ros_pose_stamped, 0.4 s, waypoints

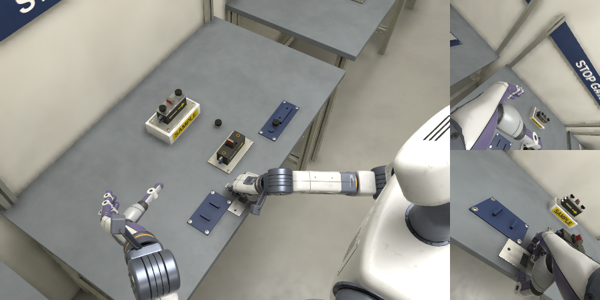R 471 -137 -4, 1 0 -100, 100 0 1, 29, tips 15 17 107, 16 78 107, 6 43 75, -10 40 66, -21 40 59. L 553 182 443, 40 -88 -25, -79 -47 39, 96, tips 15 12 123, 21 -106 124, 4 -106 125, -13 -107 122, -28 -104 102. Camera 168 422 1175, 32 -48 -82, -84 -55 0
right_pose: {position: {x: 0.4706, y: -0.1369, z: -0.0038}, orientation: {x: 0.706, y: 0.708, z: 0.002, w: 0.003}}
right_gripper: {position: 0.0290}
right_thumb: {thumb_x: 0.0155, thumb_y: 0.0166, thumb_z: 0.1066}
right_index: {index_x: 0.0160, index_y: 0.0779, index_z: 0.1074}
right_middle: {middle_x: 0.0059, middle_y: 0.0433, middle_z: 0.0747}
right_ring: {ring_x: -0.0099, ring_y: 0.0399, ring_z: 0.0658}
right_little: {little_x: -0.0212, little_y: 0.0396, little_z: 0.0593}
left_pose: {position: {x: 0.5531, y: 0.1817, z: 0.4429}, orientation: {x: 0.738, y: -0.281, z: 0.437, w: 0.431}}
left_gripper: {position: 0.0960}
left_thumb: {thumb_x: 0.0150, thumb_y: 0.0120, thumb_z: 0.1231}
left_index: {index_x: 0.0211, index_y: -0.1056, index_z: 0.1242}
left_middle: {middle_x: 0.0040, middle_y: -0.1062, middle_z: 0.1253}
left_ring: {ring_x: -0.0126, ring_y: -0.1069, ring_z: 0.1215}
left_little: {little_x: -0.0282, little_y: -0.1044, little_z: 0.1022}

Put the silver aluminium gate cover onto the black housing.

right_pose: {position: {x: 0.4707, y: -0.1374, z: -0.0066}, orientation: {x: 0.706, y: 0.708, z: -0.002, w: -0.002}}
right_gripper: {position: 0.0094}
right_thumb: {thumb_x: 0.0170, thumb_y: 0.0311, thumb_z: 0.1036}
right_index: {index_x: 0.0184, index_y: 0.0625, index_z: 0.1034}
right_middle: {middle_x: 0.0059, middle_y: 0.0433, middle_z: 0.0716}
right_ring: {ring_x: -0.0099, ring_y: 0.0399, ring_z: 0.0628}
right_little: {little_x: -0.0217, little_y: 0.0397, little_z: 0.0579}
left_pose: {position: {x: 0.5543, y: 0.1818, z: 0.4429}, orientation: {x: 0.738, y: -0.281, z: 0.436, w: 0.431}}
